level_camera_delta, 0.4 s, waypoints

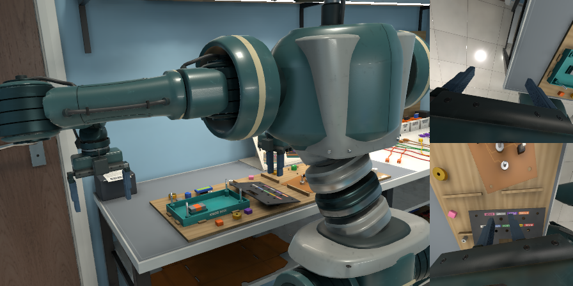R 174 371 1096, -1 100 1, 61 1 -79, 30. L -291 324 808, 1 100 0, 88 -1 48, 110. Base. Camera 448, -1 24 97, 100 6 0

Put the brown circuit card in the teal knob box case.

R643501581500490499500 L500500500500500500500 B500500500
